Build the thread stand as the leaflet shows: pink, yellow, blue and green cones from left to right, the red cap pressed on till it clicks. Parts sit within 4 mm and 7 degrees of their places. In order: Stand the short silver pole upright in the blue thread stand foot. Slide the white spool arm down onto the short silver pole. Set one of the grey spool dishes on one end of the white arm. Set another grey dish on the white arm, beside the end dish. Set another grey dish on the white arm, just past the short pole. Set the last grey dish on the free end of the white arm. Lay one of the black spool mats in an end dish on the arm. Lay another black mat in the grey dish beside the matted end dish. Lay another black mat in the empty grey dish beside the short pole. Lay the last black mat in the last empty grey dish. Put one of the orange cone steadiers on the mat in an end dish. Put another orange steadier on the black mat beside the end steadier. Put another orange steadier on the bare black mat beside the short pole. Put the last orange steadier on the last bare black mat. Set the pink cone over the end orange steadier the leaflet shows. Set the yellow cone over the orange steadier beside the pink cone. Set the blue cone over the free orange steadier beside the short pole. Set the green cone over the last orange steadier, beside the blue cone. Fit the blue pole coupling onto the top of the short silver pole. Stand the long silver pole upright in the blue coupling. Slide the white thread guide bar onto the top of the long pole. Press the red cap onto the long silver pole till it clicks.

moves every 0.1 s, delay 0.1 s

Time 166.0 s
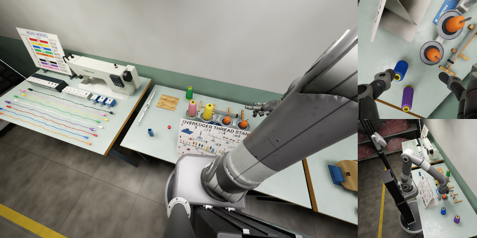C559 R622653332500600502482498598095t500440676i530618663m500558678r470624657e560524283

R536524474500503500500
R526527480500502499500
R514525489500502499500
R505519496
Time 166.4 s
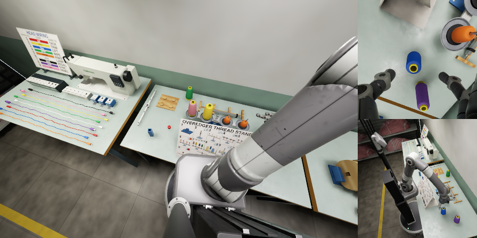C559 R639665320499600503488497599095t500440676i530624657m500558678r470624657e574530288

R501511499
hold
hold
hold
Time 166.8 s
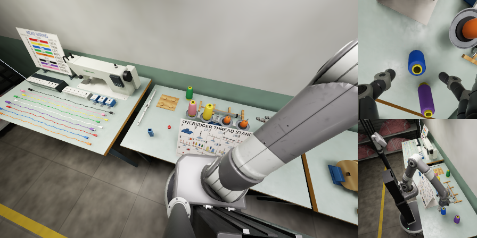C559 R640669320499600503488497599095t500440676i530625657m500558678r470624657e575531290

R499511501t500504500m500496500
R498522501t500512500m500488500
R499525500m500488500
R500521500m500488500
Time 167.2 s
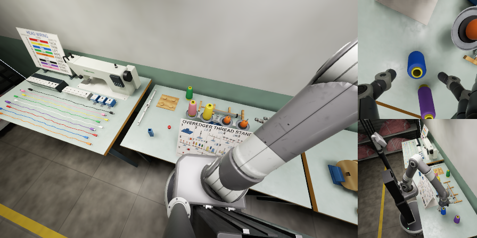C559 R639675320499600503488497599082t500446676i530625657m500551678r470624657e579533293

R500516500t500511500m500488500
R500511500t500511500m500488500
R500506500t500512500m500488500
Rt500512500m500495500
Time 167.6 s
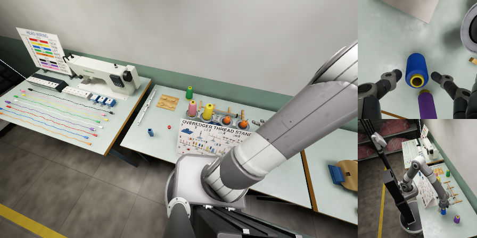C559 R639682320499600503488497599056t500458676i530625657m500537678r470624657e582536295

Rt500505500m500495500
Rt500501500m500499500
Rt500503499i500499501m500491498r500498502
R499498500t500508498i500495504m500485496r500494505
R499489500t500512497i500491508m500480494r500493506
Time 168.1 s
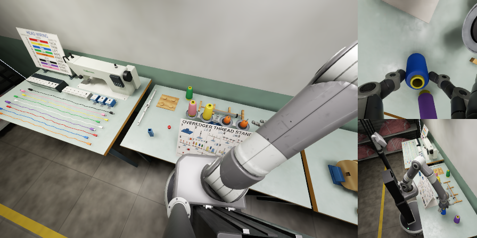C559 R639682320500600503488497599047t500463676i530625657m500533678r470624657e582536295

R499479500m500482495r500492506
R493467502t500513497i500492506m500482495r500492506
R486459504i500492506r500492506
R477454506i500492506r500492505
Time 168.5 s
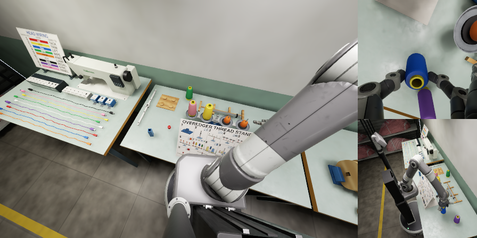C559 R638673320500600503488497599044t500464676i530615665m500531678r470615665e576532291

R471453509500501500500i500493505r500492505
R467454512499502499500i500497502r500492505
R464455514499502499500r500492505
R462457517499503500500r500492504
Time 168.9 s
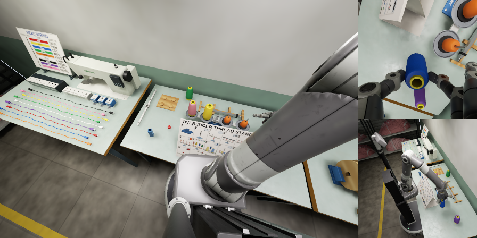C559 R624651325502600503490497599044t500464676i530607671m500531678r470604672e556522276

R462459519499503500500
R461462522499503499500i500499500r500496502
R460464524499503499500r500496502
R459467526i500498501r500497501
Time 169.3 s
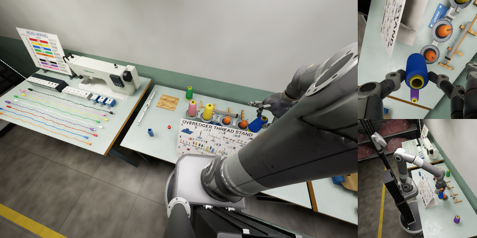C559 R610635332504600502494498600044t500464676i530607671m500531678r470597675e547520267

R459471529500502500500i500495503
R459479533
R462487534
R470501530
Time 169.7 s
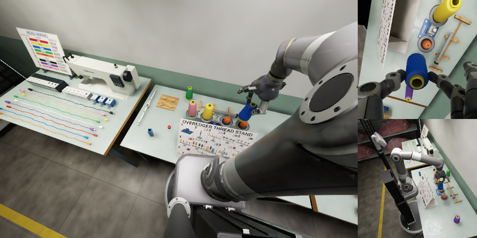C559 R590622347505600502497498600044t500464676i530602673m500531678r470594676e544520264

R479513523
R488518513
R495517505
R499511501
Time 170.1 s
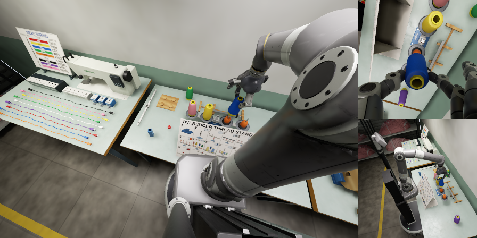C559 R582626355505600501497499600044t500464676i530601674m500531678r470594676e545520269

hold
hold
hold
R501508500
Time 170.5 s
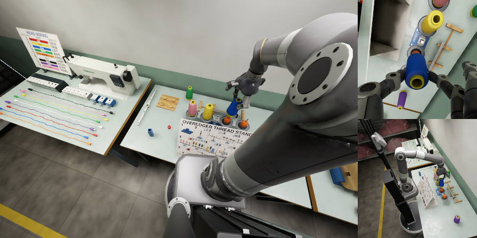C559 R582629356504600502497498600044t500464676i530601674m500531678r470594676e545520270

R502517500
R502523500499500500500
R502525500
R501527500
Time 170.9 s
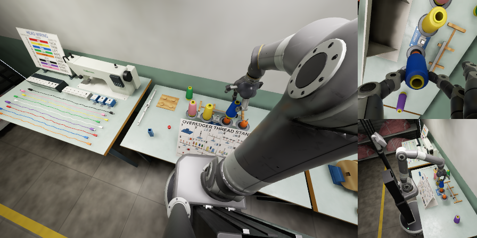C559 R582635356504600501497499600044t500464676i530601674m500531678r470594676e546521274

R501528499
R502527499
R501525499
R501519500
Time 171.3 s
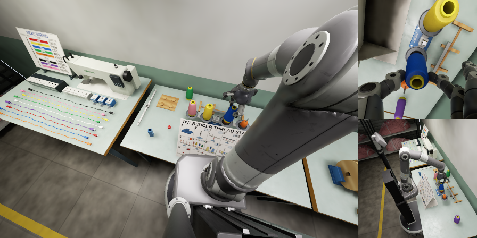C559 R583649356504600501497499600044t500464676i530601674m500531678r470594676e549522282

R500512500
R500505499
hold
hold
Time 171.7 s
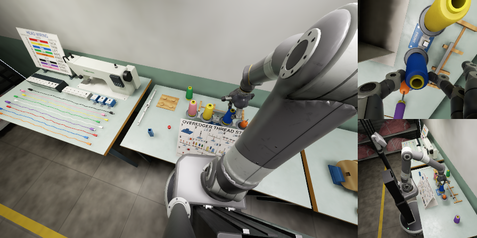C559 R583654355504600501497499600044t500464676i530601674m500531678r470594676e550523284

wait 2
Rt500510498m500486497
R500499501t500503499m500495499
Rt500499500m500501500
R500499500t500498500m500502500
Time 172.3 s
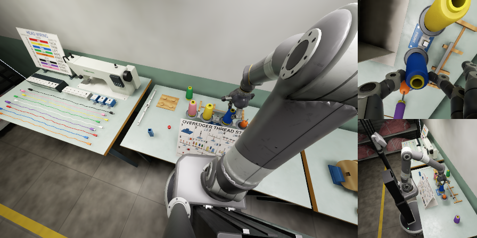C559 R583653356504600501497499600045t500463676i530601674m500532678r470594676e550523284

R500499500t500497500m500503500
R500496500t500496500m500504500
R499487500t500488500i500511493m500512500r500514493
R497478502t500481500i500517488m500519500r500517491
R490472512500497500500t500481500i500518487m500520500r500521488
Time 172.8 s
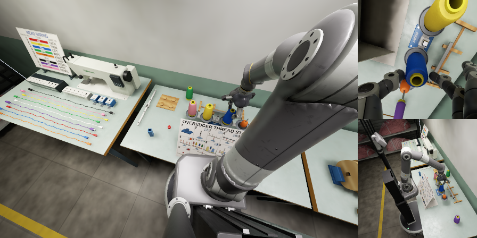C559 R583649356504600501497499600062t500455676i530607671m500541678r470602673e549522280

R482472524500493500500i500513490r500517488
R473479537500489501500i500508494r500512491
R466488546500485501500i500504496r500505496
R464497550500483501500i500502498r500505496
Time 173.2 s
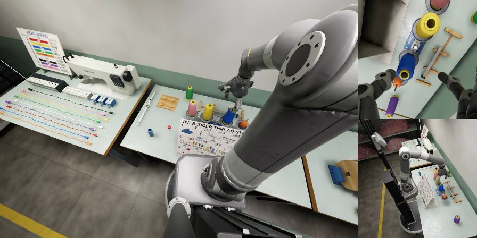C559 R576639366504600502487498599093t500440676i530622659m500557678r470619662e548522282

R463503550500482501500r500503497
R463508550500482501500r500502498
R464512550501482501500r500503497
R464515550501482501500
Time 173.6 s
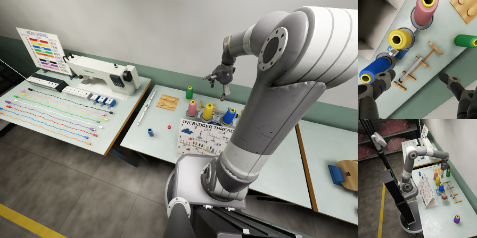C559 R557641391502600502458499591095t500440676i530624657m500558678r470622660e548530303

R464516548501482501500
R464519547501483501500
R463521547501483502500
R464523546501482502500
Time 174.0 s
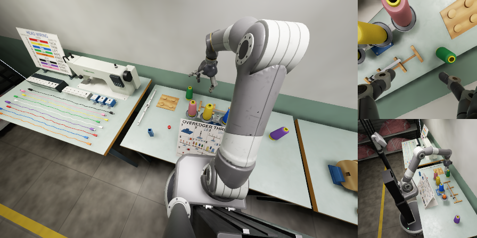C559 R544647409500600502438499578095t500440676i530624657m500558678r470622659e547538318

R466526543501482501500
R469531537501485501500
R474534530501489501500
R485530518501493500500
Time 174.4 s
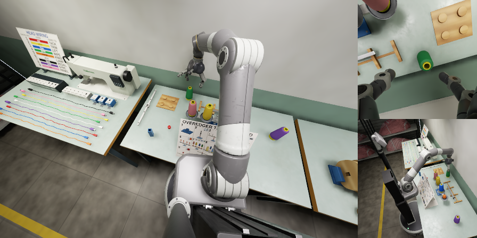C559 R527660429498600501419498558095t500440676i530624657m500558678r470622659e542560339

R495523507
R500512501
hold
hold
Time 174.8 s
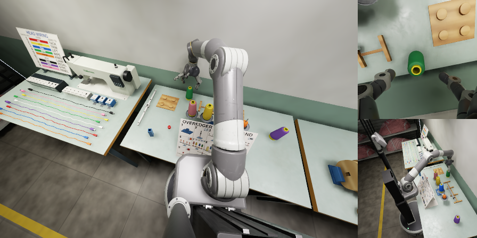C559 R524668433498600501416498554095t500440676i530624657m500558678r470622659e541563342

hold
R501511500t500504500m500496500r500503497
R501522500t500512500m500488500
R501526500
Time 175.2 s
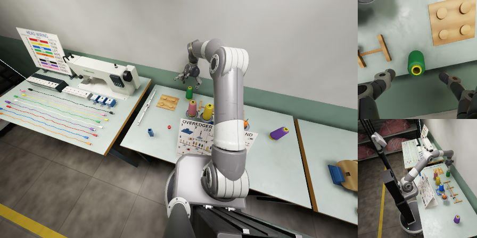C559 R524672433498600501416497555092t500441676i530624657m500556678r470622659e542565343

R500522500m500488500r500503497
R500517500t500510500m500488500
R500512500t500511500m500488500
R500505500t500511500m500488500
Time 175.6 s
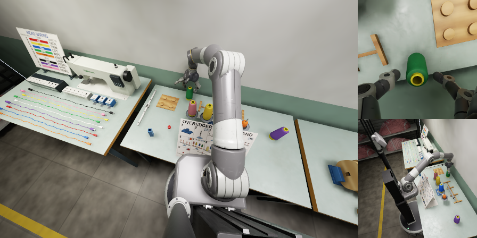C559 R525681433498600501416498555064t500453676i530624657m500541678r470621660e542569345

Rt500512500m500494500
Rt500505500m500495500
Rt500506500
R500500500t500503499m500493498r500503497
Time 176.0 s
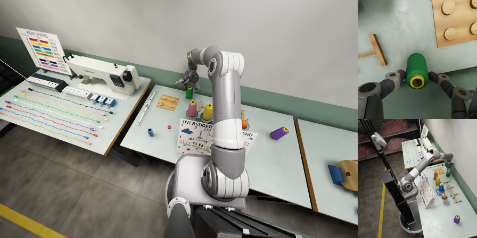C559 R524681433498600502416497555046t500463676i530624657m500533679r470621660e542569345

R500499500t500507498i500494505m500487496r500500499
R501490499t500511497i500493506m500480494r500496503
R503479498t500512497i500492506r500494505
R510468491500501500500t500513497i500492506m500481495r500495504
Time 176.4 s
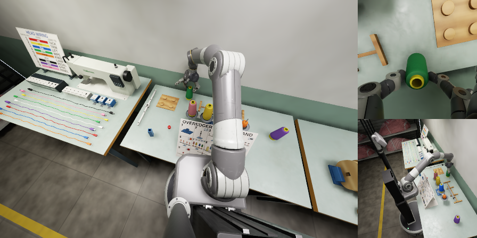C559 R525677433498600502416497555044t500464676i530618662m500531678r470614666e542566343

R519463482500503500500i500492506r500496503
R528461476500506500500i500492505r500496502
R534462471500508500500i500492505r500497502
R538464469500508499500t500512497i500492505r500498501
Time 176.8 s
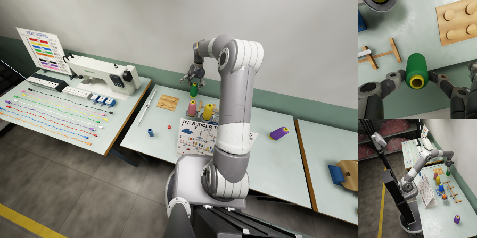C559 R536661423498600503421497561043t500464676i530608669m500531678r470609670e547551331

R539466468499509499500i500492505r500495503
R539467468499509499500i500492504r500495503
R540469468499509499500i500493504r500495503
R540470466499509500500i500494503
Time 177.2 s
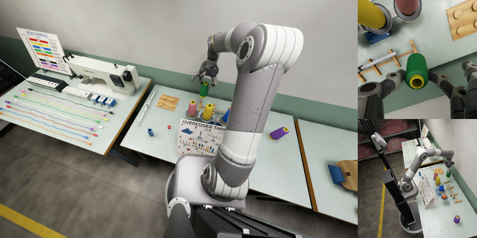C559 R551648410500600503428497570043t500464676i530600674m500531678r470605672e551540320

R540471466499509500500
R541471466499509499500
R540472465499509499500
R540474463499509499500
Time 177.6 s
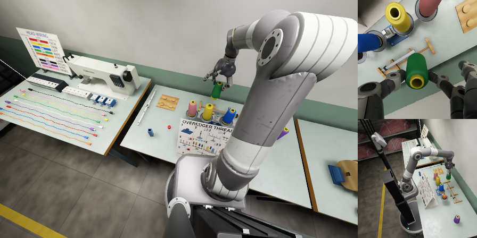C559 R570634393501600504440498580043t500464676i530595676m500531678r470603673e553529300

R541475462499510499500
R540476461499509499500
R539478460498509499500
R539481459498509499500
